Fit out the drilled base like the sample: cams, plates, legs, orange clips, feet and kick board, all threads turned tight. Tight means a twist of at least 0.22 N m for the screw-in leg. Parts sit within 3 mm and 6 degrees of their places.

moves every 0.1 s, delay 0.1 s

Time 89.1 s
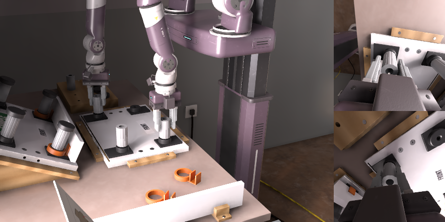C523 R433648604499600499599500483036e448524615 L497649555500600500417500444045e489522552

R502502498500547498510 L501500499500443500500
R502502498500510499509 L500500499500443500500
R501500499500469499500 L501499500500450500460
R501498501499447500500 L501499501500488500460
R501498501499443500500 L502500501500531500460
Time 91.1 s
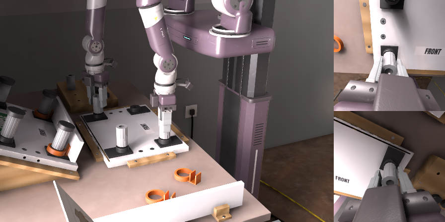C523 R433649604501600499406501535045e449525616 L497649554500600500493500600035e488523552

R501499500499442500500 L503500501500558500500
R501499500500443500500 L503500500499558499500
R501499500500442501500 L503500500499558500500
R501499500499442501500 L503500500499558500500
R501499500499442500500 L502500500499558500500
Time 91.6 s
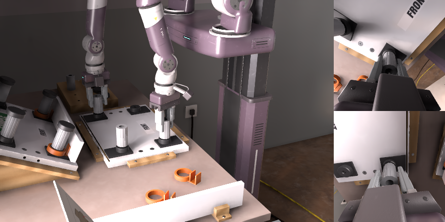C523 R433649604501600499423500437045e450525616 L497649554500600500582500557035e488523552

R502499500499442500500 L502500500499558500500
R502499501499443500500 L502500499499558500500
R501499500499443501500 L502500499499558500500
R501499500499450501460 L501500499499558500500
R501499499500488500460 L501500500499558500500
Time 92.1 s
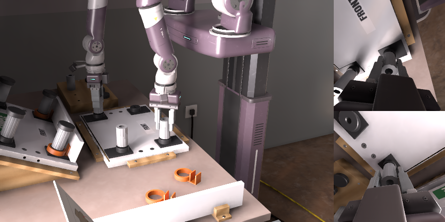C523 R433649604501600499514499401045e451525617 L497649555500600500591500457035e488523552

R501499500500531500460 L501500500499550500510
R500499500501554500500 L501500500500512500509
R500499500501558500500 L501499500500470500500
R501499500501559500500 L501499500499447500500
R501499500501559499500 L500499500499442500500
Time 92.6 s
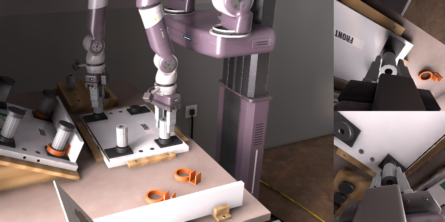C523 R433649604500600499455499411036e450525617 L498649554500600500580500440044e488523552

R501499500501558499500 L500500500500442501500
R501499501502558499500 L501499500500442501500
R501499501501557498500 L501499501500442500500
R502499501501558498500 L500499501500442500500
R502499501501558498500 L500500501500443500500
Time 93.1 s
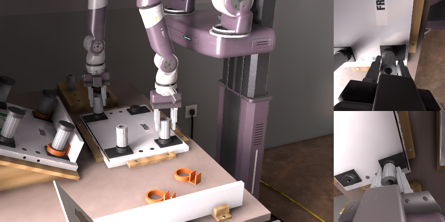C523 R433649604499600498400499494036e450525616 L498649554500600500592500539044e488523552

R502499501501558498500 L501499500500442500500
R502499501501558497500 L502499500500442500500
R503499501500558497500 L501499500500443500500
R503499501500558498500 L500499501500443501500
R503499500500554498500 L500499501500446501500
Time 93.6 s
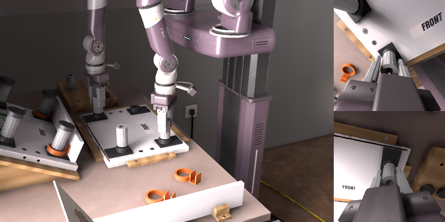C523 R433649604499600499444500583036e449524615 L497649554500600500513500599044e488523552

R503499500500535498500 L502499500500465500500
R503499500500514498500
L501500500500498500500
hold
hold
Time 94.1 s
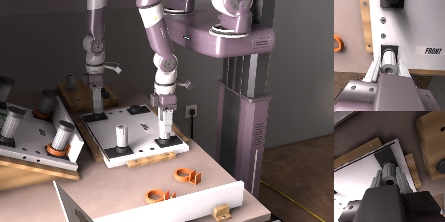C523 R433649604499600500483500598036e449524615 L497649554500600500472500596044e488523552

R503499500500523498500 L501499500500477500500
R503499500500547498500 L501499500500454501500
R503499500500557498500 L501499500500444501500
R503499499500558499500 L502499500500442501500
R503499499500558499500 L502499500501442500500
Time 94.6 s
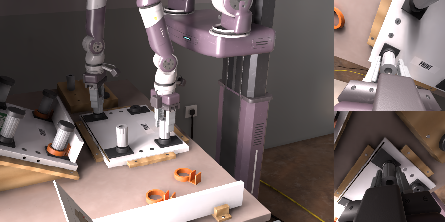C523 R433649604500600500534501594036e449524615 L497649554500600499428500570044e488523553

R503499499500559499500 L502499500501442500500
R502499499500558499500 L501500500500443500500
R502499499500558499500 L501500500500442500500
R502499498500558499500 L501499500500442501500
R502499498500558498500 L501499499500442501500
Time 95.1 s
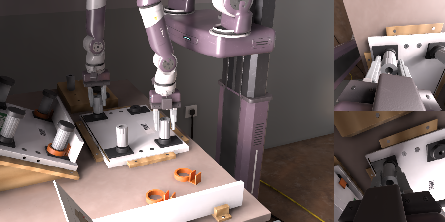C523 R433649604500600499600500508036e448524615 L497649555500600500407500463044e489522552

R502499498500558498500 L501499500500443500500
R501499498500551498510 L501500500500443500500
R501499498500512498509 L501500500500443500500
R501499499500470499500 L501499500500449500460
R501499500499447500500 L501499500500488500460
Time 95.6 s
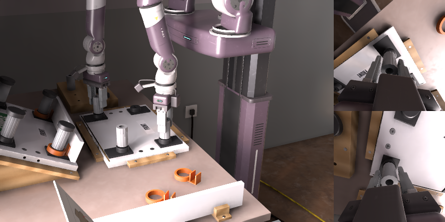C523 R433649604501600500586499449046e448524615 L497649554500600500484500401044e489522552

R501499501499442500500 L501499501500531500464
R500499501499442500500 L501499501500553500500
R500499500499442500500 L501499501500558500500
R501499500499442500500 L501499501500559500500
R502499501499442500500 L501499501500558500500
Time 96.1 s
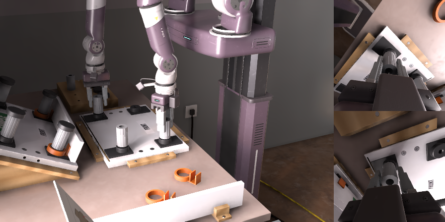C523 R433649604501600499588500548045e448525615 L497649554500600500430500429035e489522552

R501499501499442500500 L501499501500558500500
R500499501499442500500 L501499501500558500500
R501499501499443500500 L501499501500558500500
R501499500499443501500 L501499501500558500500
R501499500499442501500 L501499501500558500500
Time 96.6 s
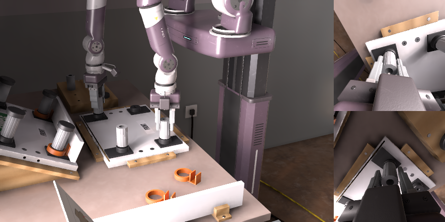C523 R433649604501600499504501600045e449525616 L497649554500600500403500525035e489523552

R501499501500442500500 L501499501500557500500
R501499501500442500500 L501499501500557500500
R501499501499442500500 L501499501500558500500
R500499500499443501500 L502499501500558500500
R501499500499443501500 L502499501500558500500
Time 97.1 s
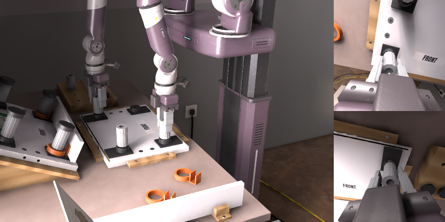C523 R433649604501600499416501554045e450525616 L497649554500600500473500596035e488523552

R501499501499442500500 L502499501500558500500
R501499501499442500500 L502499501500558500500
R501499500499442501500 L502499501500557500500
R501499500499442501500 L502499501499557500500
R501499501500443501500 L502499500499557500500
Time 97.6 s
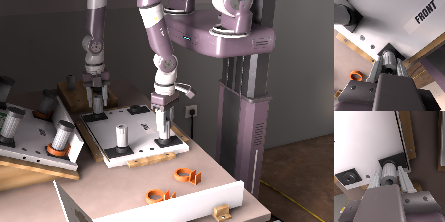C523 R433649604501600499411500454045e450525617 L497649554500600500569500572035e489523552

R501499501500443500500e497499498 L501499500499558500500e501500501
R501499500499442500500 L501499500499558500500
R501499500499443500500 L501499500499558500500
R501499501499443501500 L501499500499557500500
R501499501499450501460 L501499500499557500500
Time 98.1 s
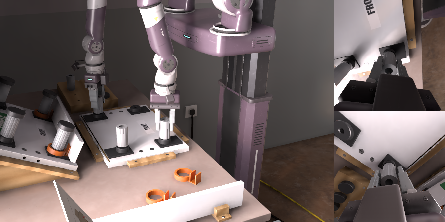C523 R433649604501600499494499400045e450525616 L497649554500600500597500477035e489523552

R501499500500488500460 L501499500499558500500
R501499500500531500460 L501499500499551500510
R501499499501554500500 L501499500499512500509
R501499500501559500500 L501499500500469500500
R501499500501558500500 L501500500500447500500
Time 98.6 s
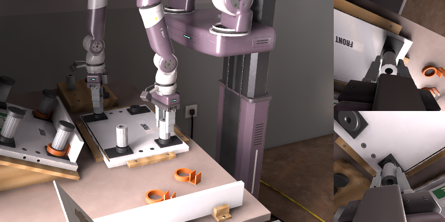C523 R433649604501600499474499403036e450525616 L497649554500600500566500425044e489523552

R501499500501558499500 L501500500500442500500
R501499500501557499500 L501499501500442500500
R501499500501558499500 L500499501500442501500
R501499500501558498500 L500499500499443500500
R501499500501558498500 L501499500500443500500
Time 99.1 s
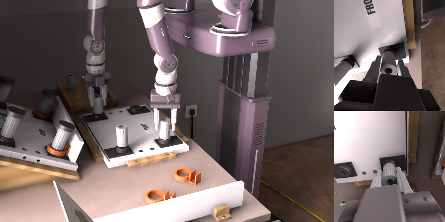C523 R433649604499600498403499474036e449525616 L497649554500600500598500519044e489523552

R502499500501558498500 L501499500500442500500
R502499500501558498500 L501499500500442500500
R502499500501558497500 L500499500500442500500
R502499500501558497500 L501500500500443501500
R502499500500558498500 L501500500500443501500
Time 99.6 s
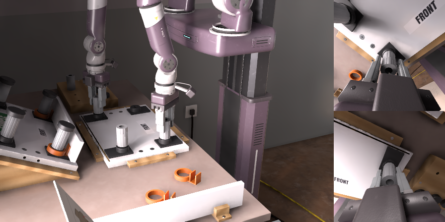C523 R433649604499600499429500570036e449524615 L497649554500600500533500594044e489523552

R502499500500558498500 L501499500500443500500
R502499500500558498500 L501499500500443500500
R502499500500558498500 L501499501500442500500
R502499499500558498500 L501499501500442501500
R502499499500558498500 L501499500500442501500
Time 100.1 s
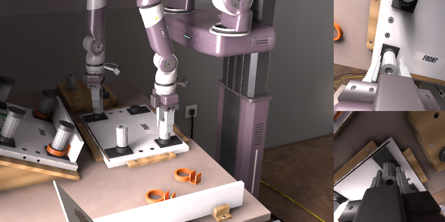C523 R433649604500600500514501599036e448524615 L497649554500600499444501583044e489523553

R502499499500558499500 L502500500501443500500
R502499499500558499500 L502500500501443500500
R502499499500558499500 L501499500500442500500
R502499499500558499500 L501499500500442501500
R502499499500558499500 L501499500500443501500
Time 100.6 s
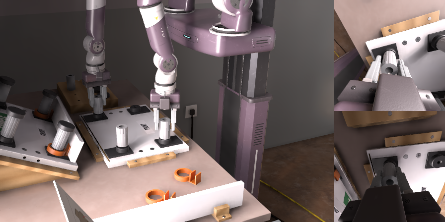C523 R433649604500600499596501528036e447524615 L497649554500600500402500483044e489522553

R502499499500558498500 L501500500500442500500
R502499499500558498500 L501499499500442500500
R502499499500551498510 L501499500500442500500
R501499499500513498509 L501499500500442501500
R501499499500470499500 L501500500500450501460
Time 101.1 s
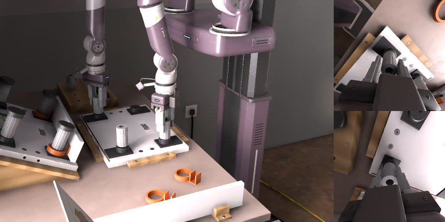C523 R433649604499600499582500442046e447524614 L497649554500600500456500410044e489522552

R500498500499447499500 L501499500500488500460
R501499500499446499500 L500499501500527500460
R501499501499465500500 L500499501500530500490
L500499501500514500490
R500499501500497500500 L500499501500504500490
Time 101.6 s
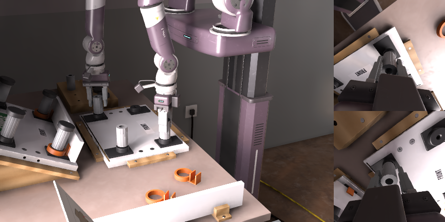C523 R433649604501600499600499507045e447524615 L498649554500600500466500406035e490522552

hold
hold
hold
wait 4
R500499502499477500500 L500499501500523500500
R500499502499454500500 L500499501500546500500
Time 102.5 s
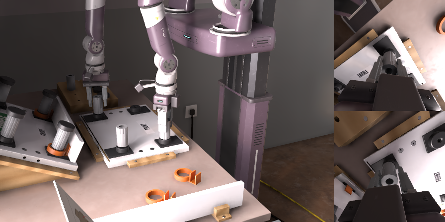C523 R433649604501600499599499511045e447524615 L498649554500600500462500408035e490522552

R501499501499444501500 L500499501500557500500
R501500501499443501500 L500499501499558500500
R501499501499442500500 L501499501499558500500
R501499501500442500500 L501499502500558500500
R501499500499442500500 L501499502500558500500
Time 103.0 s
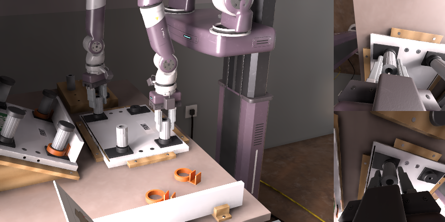C523 R433649604501600499544501590045e448524615 L497649554500600500401500483035e489522552

R501499501499442500500 L501499502500559500500
R500499501499443501500 L501499501500559500500
R501499501499442501500 L501499501500559500500
R501499501499442500500 L502499501500558500500
R501499500500442500500 L502499501500557500500
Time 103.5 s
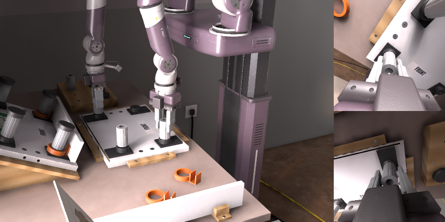C523 R433649604501600499444501583045e449524616 L497649554500600500436500577035e489523552

R501499501500443501500 L502499501500557500500
R501499500499443501500 L502499501500558500500
R501499500499443500500 L502499501500558500500
R501499500499442500500 L502499501500558500500
R501499501499442501500 L502499500500558500500
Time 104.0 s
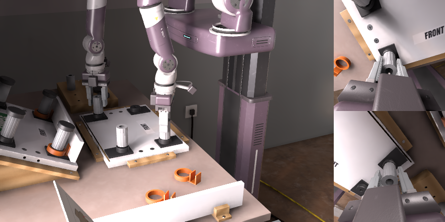C523 R433649604501600499400501494045e449525616 L497649554500600500534500594035e489523552

R501499501499442501500 L502499500499557500500
R501499500500442501500 L502499500499558500500
R501499500500442500500 L502499500499558500500
R502499500499443500500 L502499500499558500500
R501499500499443500500 L501499500499558500500
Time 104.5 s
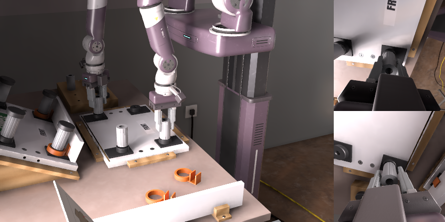C523 R433649604501600499455500411045e450525617 L497649555500600500598500518035e489523552

R501499500499443501500 L501499500499557500500
R501499500499450501460 L501499500500558500500
R501499501500488500460 L501499500500558500500
R501499501500531500460 L501499500500550500510
R501499500501553500500 L501499500500512500509
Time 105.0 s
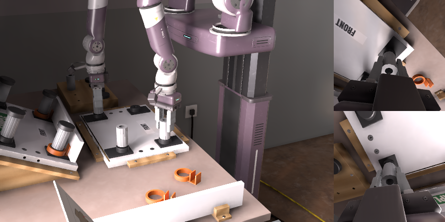C523 R433649604501600499514499401036e450525617 L497649554500600500566500425035e489523552

R501499500501558499500 L500499500500470500500
R501499500501558499500 L500499500500447500500
R501499500501558499500 L501499500500443500500
R501499501501558499500 L501499500499444500500
R501499501501558499500 L500499500499443500500
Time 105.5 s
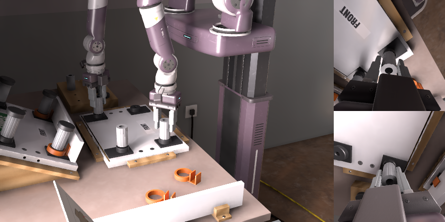C523 R433649604500600498422499437036e450525617 L498649554500600500597500476044e489523552

R501499501501557498500 L500499501500443501500
R501499501501558498500 L501500501500443501500
R501499501501558498500 L501500501500443500500
R501499501501558498500 L501499501500443500500
R501499501501558497500 L501499500500443500500
